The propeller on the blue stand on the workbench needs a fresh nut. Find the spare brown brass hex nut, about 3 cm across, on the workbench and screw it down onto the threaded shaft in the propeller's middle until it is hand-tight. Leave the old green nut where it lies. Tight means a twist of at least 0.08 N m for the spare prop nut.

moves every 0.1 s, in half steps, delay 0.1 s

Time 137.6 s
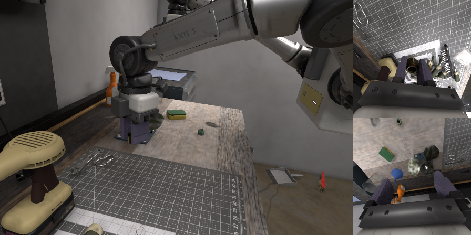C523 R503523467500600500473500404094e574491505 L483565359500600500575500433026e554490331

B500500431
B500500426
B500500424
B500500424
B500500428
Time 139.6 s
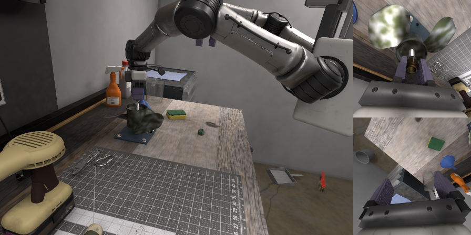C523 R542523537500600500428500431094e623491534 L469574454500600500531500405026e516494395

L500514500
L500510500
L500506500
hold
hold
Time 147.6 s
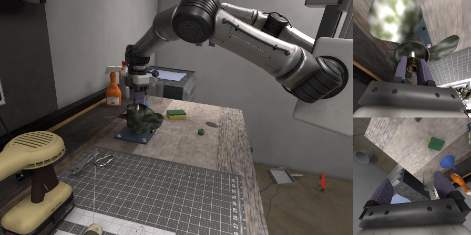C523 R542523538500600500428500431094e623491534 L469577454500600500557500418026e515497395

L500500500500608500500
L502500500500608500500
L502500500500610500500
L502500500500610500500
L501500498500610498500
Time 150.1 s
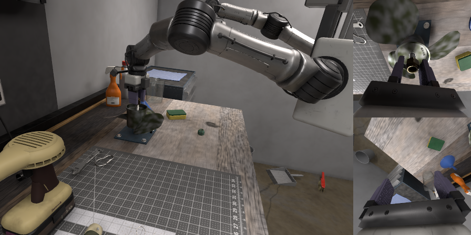C523 R542523537500600500428500431094e623491534 L469577454500600500540500592036e512504390

L500500500500394500500
L500500500498392500500e506478515
L500500500498392500500
L500498500500390500500
L500500500500390500500
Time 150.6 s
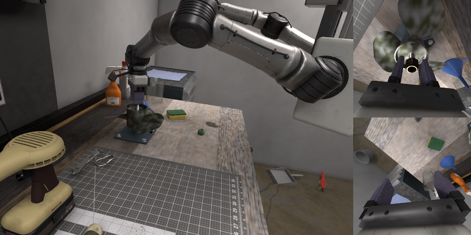C523 R542523538500600500428500431094e623491534 L469577454500600500448500585036e513500393

L500500500500390500500e509478518
L500500500500392500500
L500500500500392500500
L500500500500392500500
L500500500500392500500e505488511
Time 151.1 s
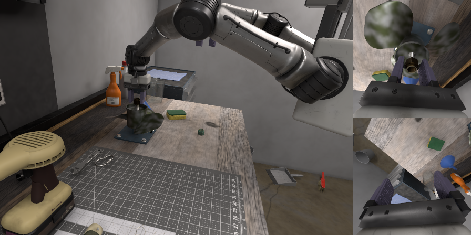C523 R542523537500600500428500431094e623491534 L469577454500600500400500501036e515495397

L500500500500390500500e502492508
L500500500500390500500e500498502
L500500500500392500500e500502498
L501500498500392500500e498502500
L501500498500390500500e498502499
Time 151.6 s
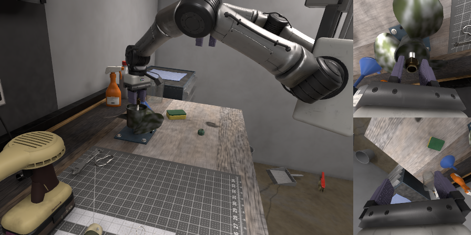C523 R542523538500600500428500431094e623491534 L469577454500600500445500416036e516493399

L500500500500390500500
L500500500500392500500e500500502
L500498502500392500500e500500500
L500500500500390500500e498502500
L500500500500390500500e498502499
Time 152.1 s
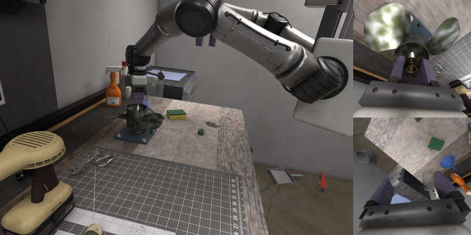C523 R542523537500600500428500431094e623491534 L469577454500600500542500409036e516493399

L500500500500390500500e500500500
L500500500500390500500e500502498
L500500500500390500500
L500500498500398500500
L500500500500436500500
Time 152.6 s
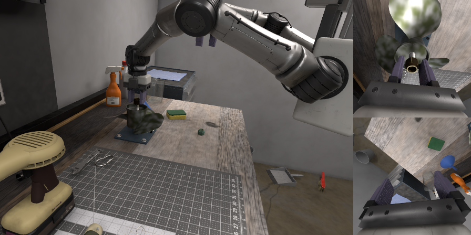C523 R542523537500600500428500431094e623491534 L469577454500600500597500477036e516493399

hold
hold
L500500500500500500485
hold
hold
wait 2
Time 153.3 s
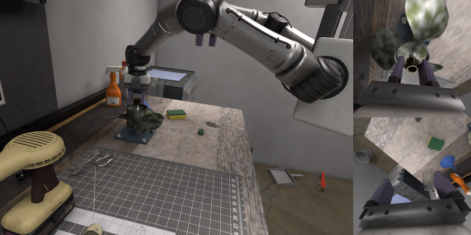C523 R542523537500600500428500431094e623491534 L469577454500600500600500506036e517491401

hold
hold
hold
L500500500500544500500
L500500500500590500500
L500500500500608500500
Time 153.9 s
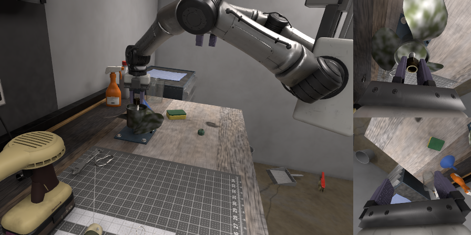C523 R542523537500600500428500431094e623491534 L469577454500600500600500494026e517492400

L500500500500608500500
L500500500500610500500
L500500500500610500500
L500500500500608500500
L500500500500608500500
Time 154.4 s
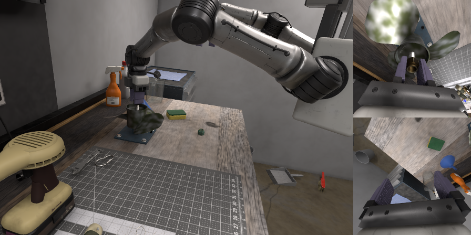C523 R542523538500600500428500431094e623491534 L469578454500600500548500412026e514498394

L500500500500610500500
L500500500500610500500
L500500500500610500500
L500500498500610500500
L500500498500610500500e501498498
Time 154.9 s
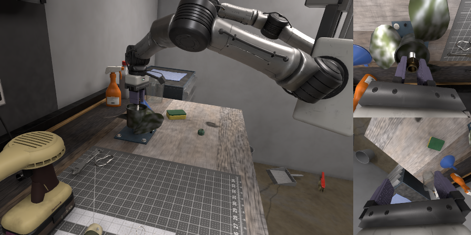C523 R542523538500600500428500431094e623491534 L469578454500600500452500412026e513503391

L500500498500608500500
L500500498500608498500
L500500498500608498500e500498502
L500500498500610500500
L500500498500610500500e500496502
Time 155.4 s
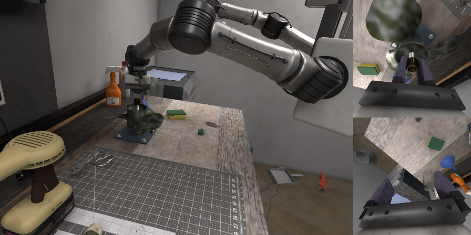C523 R542523538500600500428500431094e623491534 L469578454500600500400500494026e513503391

L500500498500610500500e501496504
L500500498500610500500
L500500498500608500500e500502498
L498500499500608500500e500498502
L498500499500608500500
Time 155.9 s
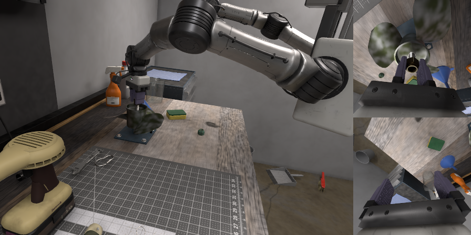C523 R542523538500600500428500431094e623491534 L469578454500600500434500575026e513503391

L498500499500610500500e500498502
L498500499500610500500
L498500499500602500510
L498500499500564500500
L498500499500524500500
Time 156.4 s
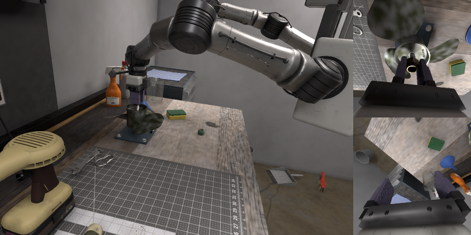C523 R542523537500600500428500431094e623491534 L469578454500600500535500594026e512504390

hold
L500498502500492500500
L500500502500454500500
L500500500500414500500
L500500500500396500500
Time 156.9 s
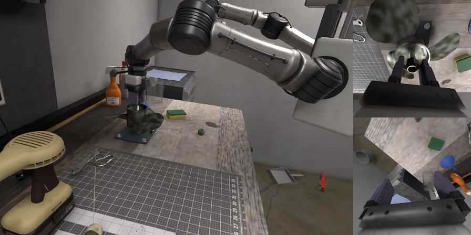C523 R542523537500600500428500431094e623491534 L469578454500600500540500592036e512504390

L500500500500392500500e506478515
L500500500498392500500
L500498500500390500500
L500500500500390500500
L502500500500390500500
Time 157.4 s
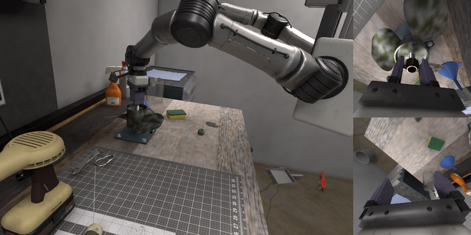C523 R542523538500600500428500431094e623491534 L469578454500600500439500580036e514499393

L500500500500392500500e507478521
L500500500500392500500
L500500500500390500500
L500500500500390500500e505490511
L500500500500392500500e501496506
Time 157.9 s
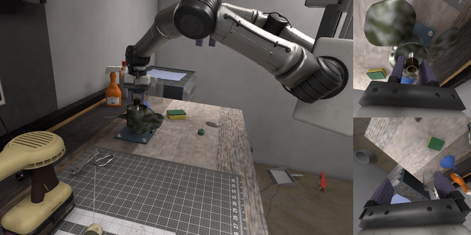C523 R542523537500600500428500431094e623491534 L469578454500600500400500501036e516494398

L500500500500392500500e500500500
L500500500500392500500e500502498
L500500500500390498500e500500500
L500500500500390500500e500502498
L500500500500390500500
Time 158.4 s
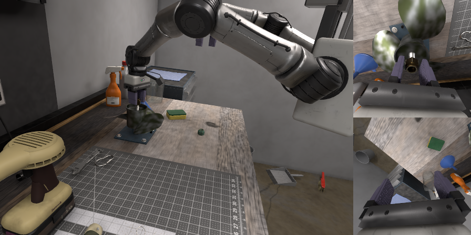C523 R542523537500600500428500431094e623491534 L469578454500600500454500411036e516493399

L501500498500390500500e500500500
L500498500500390500500e500498500
L500500500500392500500e498502500
L500500500500392500500e498502500
L500500500500390500500e500500500
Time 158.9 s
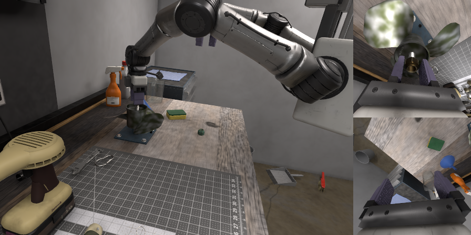C523 R542523537500600500428500431094e623491534 L469578454500600500542500409036e516493399

L500500500500390500500e500502498
L500500500500390500500
L500500500500398500500
L500500500498436500500
L500500500498476500500
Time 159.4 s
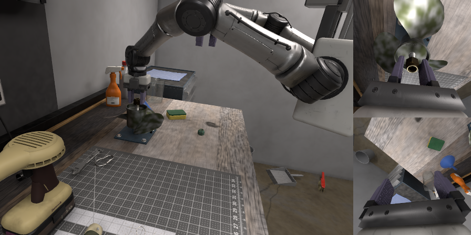C523 R542523537500600500428500431094e623491534 L469578454500600500600500495036e517492400

L500500500500496500500
L500500500500500500485
hold
hold
hold
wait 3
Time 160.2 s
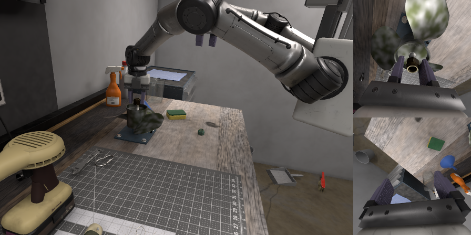C523 R542523537500600500428500431094e623491534 L469578454500600500600500506036e517491401

hold
hold
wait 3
L500500500500546500500
L500500500502590500500
L500500500502608500500
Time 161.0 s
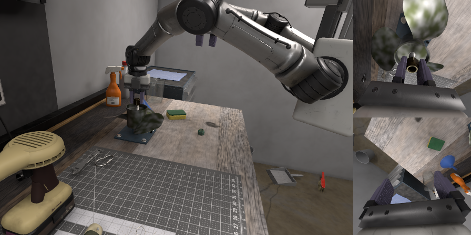C523 R542523538500600500428500431094e623491534 L469578454500600499600500493026e517492400

L500500500500608500500
L500500500500608500500
L500500500502610500500
L500500500501610498500
L500500500500610498500
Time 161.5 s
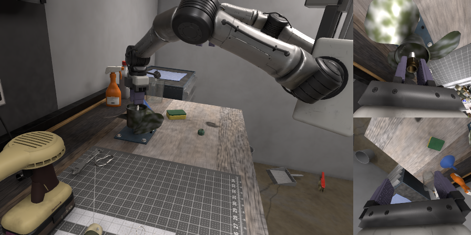C523 R542523538500600500428500431094e623491534 L469578454500600500557500418026e514498395

L502500500500608498500
L502500500500608498500
L502500500500610498500
L501500498500610498500
L501500498500608498500e500500500
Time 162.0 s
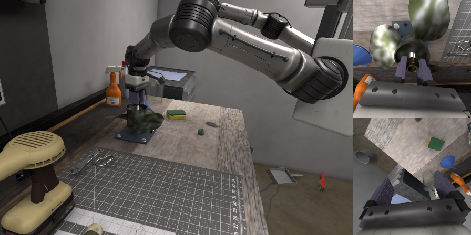C523 R542523538500600500428500431094e623491534 L469578454500600500452500412026e513503391

L501500498500608498500
L501500498500610498500e500500500
L500500498500610498500e501496504
L500500498498608499500
L500500498498608500500e500500500
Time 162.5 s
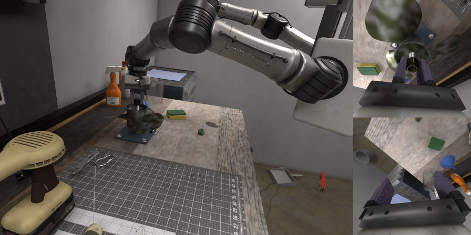C523 R542523538500600500428500431094e623491534 L469578454500600500401500484026e513503391

L499500496500610500500e500496502
L499500496498610500500
L500500498498610500500e500502500
L498500499500608500500e500498502
L498500499500608500500
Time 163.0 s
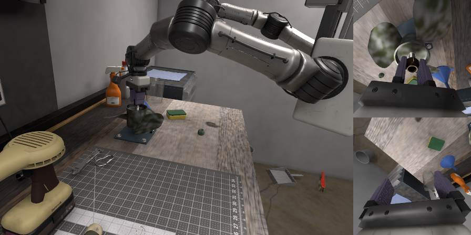C523 R542523538500600500428500431094e623491534 L469578454500600500442500581026e513503390

L498500499498610500500e501496504
L498500499500610500500
L498500499500602500510
L498500499500564500500
hold
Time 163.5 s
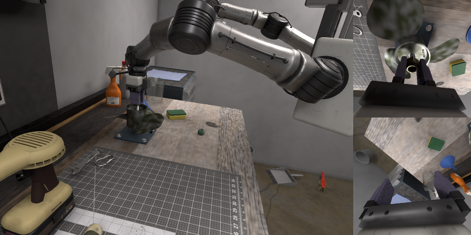C523 R542523537500600500428500431094e623491534 L469578454501600500536500593026e512504390

hold
L500500502500492500500
L500500500500456500500
L500500500500416500500
L500500500498394500500e506478515
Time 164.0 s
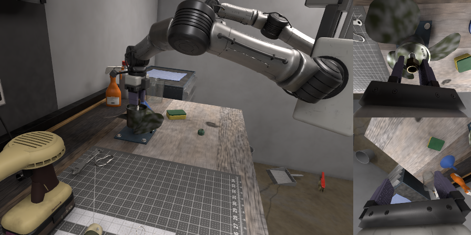C523 R542523538500600500428500431094e623491534 L469578454501600500533500594036e512504390

L500498502498390500500
L500498502500390500500
L500500500500390500500
L500502498500392500500
L500500500500392500500
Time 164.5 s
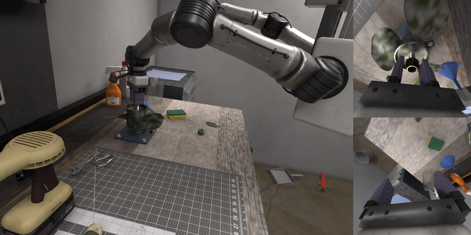C523 R542523537500600500428500431094e623491534 L469578454501600500439500579036e514499394

L500498500498390500500e509476520
L500500500498390500500
L500500500500392500500
L502500500500392500500e504488509
L500500500500390500500
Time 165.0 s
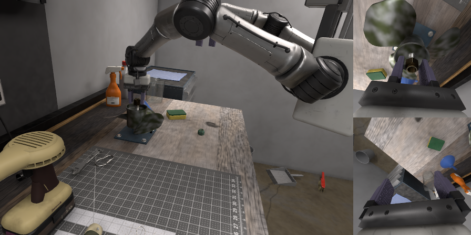C523 R542523538500600500428500431094e623491534 L469578454500600500400500501036e515494398

L500500500500390500500e500498502
L500500500500392500500e499506494
L500500500500392500500e500502498
L500500500500390500500e500498502
L500500500500390500500e501496504
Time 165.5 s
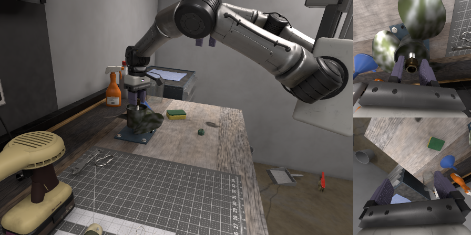C523 R542523538500600500428500431094e623491534 L469578454500600500445500416036e516494399

L500500498498390500500e500502500
L500500500498392500500
L500500500500390500500e500500500
L500498502500390500500e499504494
L500500500500390500500e499502496
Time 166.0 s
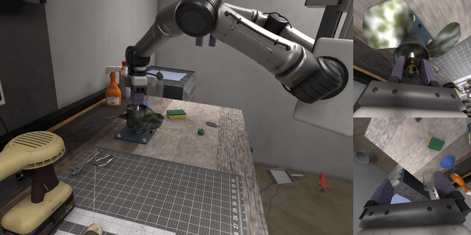C523 R542523538500600500428500431094e623491534 L469578454500600500551500414036e516493400

L500500500500390500500e500500498
L500500500500392502500
L500502498500398500500
L500500500500436500500
L500498500500476500500
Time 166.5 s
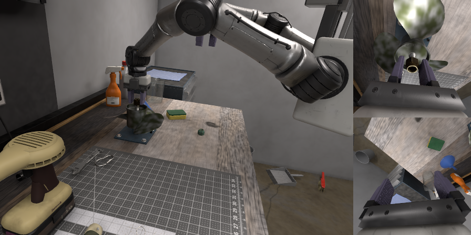C523 R542523537500600500428500431094e623491534 L469578454500600500600500495036e517492401

hold
L500500500500500500485
L500502500
hold
hold
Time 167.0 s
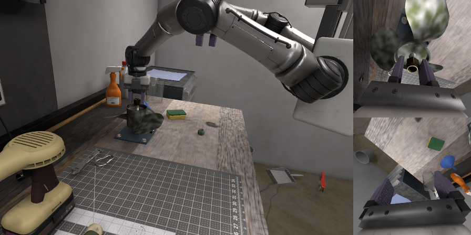C523 R542523537500600500428500431094e623491534 L469578454500600500600500506031e517491401

hold
hold
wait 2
L500500500500544500500
L500500500500590500500
L500500500500608500500
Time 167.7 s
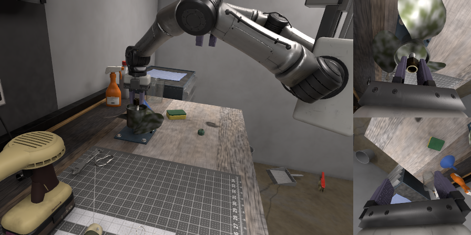C523 R542523538500600500428500431094e623491534 L469578454500600500599500484026e517492400

L500500500500610500500
L500500500500610500500
L500500500500608500500
L500500500500608500500
L500500500500608500500
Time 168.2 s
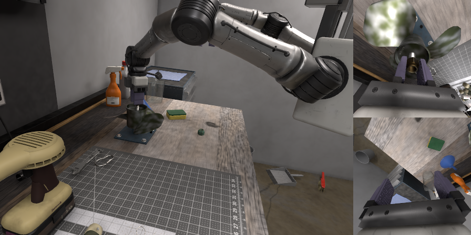C523 R542523538500600500428500431094e623491534 L469578454500600500539500408026e514498395

L500500500500610500500
L500500500500610500500
L500500500500608500500
L500500498500608500500
L500500498500610500500e500502498
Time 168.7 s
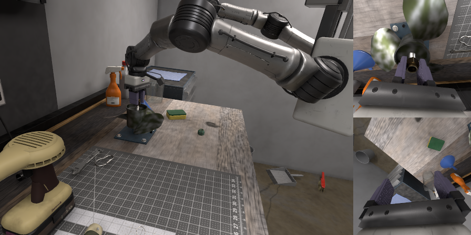C523 R542523538500600500428500431094e623491534 L469578454500600500443500418026e513503391

L500500498500610498500
L500500498500610500500e500502498
L500500498500608500500e501494504
L500500498500608500500
L500500498500610500500e500498500
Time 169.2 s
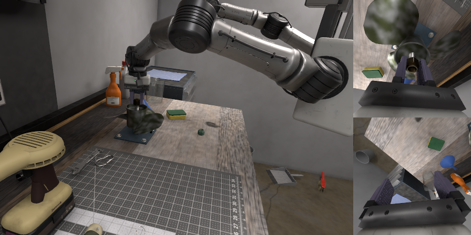C523 R542523538500600500428500431094e623491534 L469578454500600500400500504026e513503391

L500500498500610498500
L500500498500610500500e500502498
L500500498500608500500e503492503
L498500499500608500500
L498500499500610500500
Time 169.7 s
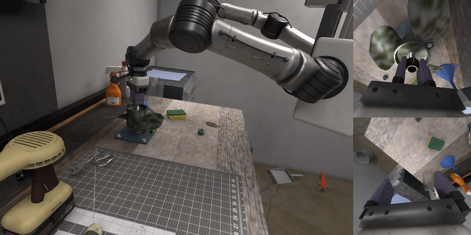C523 R542523538500600500428500431094e623491534 L469578454500600500450500586026e513503391

L498500499500610500500e500498502
L498500499500608500500
L498500499500602500510
L498498499500564500500
L498498499500524500500
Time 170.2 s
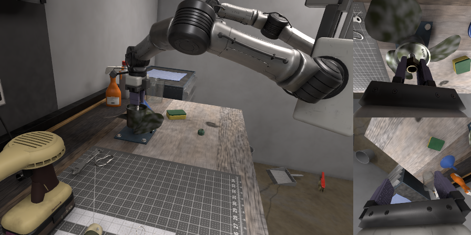C523 R542523537500600500428500431094e623491534 L469578454500600500536500593026e512504390

hold
hold
hold
L500502502500492500500
L500502502500454500500
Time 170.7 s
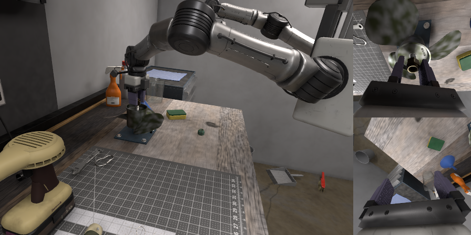C523 R542523537500600500428500431094e623491534 L469578454500600500545500589036e512504390

L500500500498414500500
L500498500498396500500
L500498500500392500500
L500500500500390500500e507478513
L502500500500390500500
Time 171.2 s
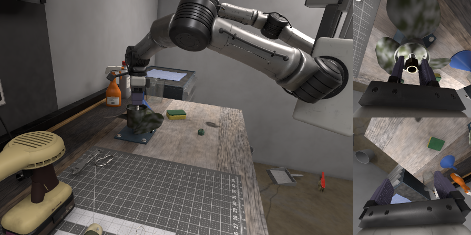C523 R542523537500600500428500431094e623491534 L469578454500600500466500594036e513502392

L500500502500392500500
L500502500500390500500
L500500500500390500500e509478518
L500500500500392500500
L500500500500392500500
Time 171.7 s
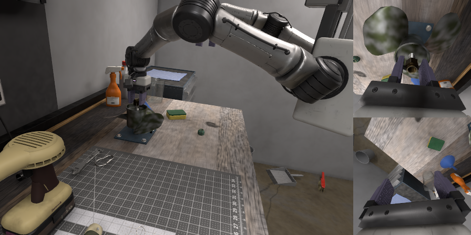C523 R542523538500600500428500431094e623491534 L469579454500600500402500521036e515496396

L500498500500390500500e505488511
L500500500498392500500e501496506
L500500500498392500500e500500500
L500500500500390500500e500502498
L500500498500390500500
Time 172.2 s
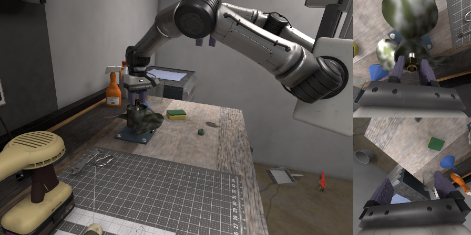C523 R542523537500600500428500431094e623491534 L469578454500600500430500429036e516494399

L500500498500390500500e500498502
L500500500500390500500e500498500
L500500500500392500500e499502496
L500500500500392500500e500500500
L500500500500390500500e500502498
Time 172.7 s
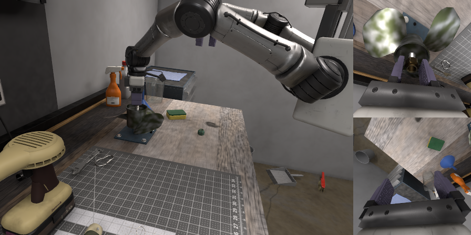C523 R542523537500600500428500431094e623491534 L469578454500600500522500403036e516493399

L500500500500390500500e500502498
L500500500500390500500e500500500
L502500500500390500500e500500498
L500500500498392500500
L500500500498400500500
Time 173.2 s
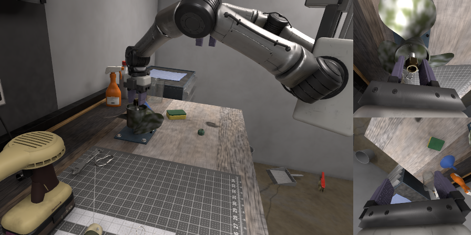C523 R542523537500600500428500431094e623491534 L469578454501600500595499468036e516493399

L500500502500436502500
L500500500500476502500
L500500498500496500500
L500500500500500500485
hold
